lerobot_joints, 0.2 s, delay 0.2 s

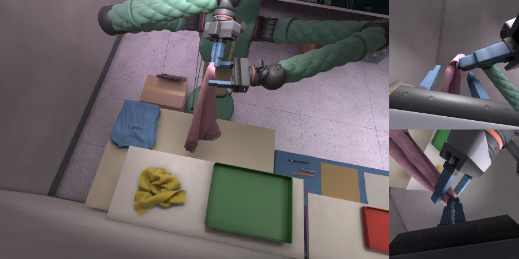R joints 122 31 -70 106 -107 102 -70, 695 -41 889, 82 0 -57, 37 77 53, 5. L joints 138 40 -115 106 38 24 -92, 713 -46 855, 15 -99 0, -99 -15 0, 64. Torso joints 738. Camera 1159 -45 1434, -38 -3 -93, -18 98 4
{"right_j1.pos": 122.2, "right_j2.pos": 31.0, "right_j3.pos": -70.4, "right_j4.pos": 106.3, "right_j5.pos": -107.4, "right_j6.pos": 102.0, "right_j7.pos": -70.1, "right_grip.pos": 4, "left_j1.pos": 138.4, "left_j2.pos": 39.7, "left_j3.pos": -115.3, "left_j4.pos": 105.5, "left_j5.pos": 38.4, "left_j6.pos": 24.2, "left_j7.pos": -92.4, "left_grip.pos": 58, "t1.pos": 738.1}

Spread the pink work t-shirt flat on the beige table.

{"right_j1.pos": 122.2, "right_j2.pos": 31.0, "right_j3.pos": -70.4, "right_j4.pos": 106.3, "right_j5.pos": -107.5, "right_j6.pos": 102.0, "right_j7.pos": -70.1, "right_grip.pos": 6, "left_j1.pos": 138.3, "left_j2.pos": 39.7, "left_j3.pos": -115.2, "left_j4.pos": 105.5, "left_j5.pos": 38.4, "left_j6.pos": 24.2, "left_j7.pos": -92.4, "left_grip.pos": 24, "t1.pos": 738.1}
